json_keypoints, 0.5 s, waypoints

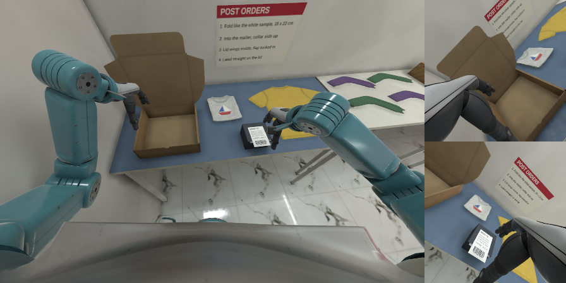R 430 -202 215, 0 0 -100, 100 0 0, 96, tips 15 -12 123, 21 106 124, 4 106 125. L 458 247 277, 0 0 -100, -100 0 0, 96, tips 15 12 123, 21 -106 124, 4 -106 125. Base. Camera 116 3 619, 56 1 -83, 1 -100 0
{"right": {"points": [429.7, -201.3, 335.5, 371.8, -201.5, 215.4, 487.8, -201.5, 215.5], "thumb": [15.0, -12.0, 123.1], "index": [21.2, 105.6, 124.3], "middle": [4.0, 106.3, 125.3]}, "left": {"points": [458.4, 247.1, 397.2, 400.5, 246.8, 277.1, 516.5, 246.9, 277.2], "thumb": [15.2, 12.0, 123.1], "index": [21.2, -105.7, 124.2], "middle": [4.1, -106.2, 125.3]}, "base": [0.0, 0.0, 0.000]}

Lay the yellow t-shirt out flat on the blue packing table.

{"right": {"points": [430.6, -203.1, 334.8, 372.5, -203.1, 214.8, 488.5, -203.1, 214.8]}, "left": {"points": [459.3, 245.2, 397.2, 401.2, 245.2, 277.2, 517.2, 245.2, 277.2]}, "base": [28.5, -73.3, 0.017]}
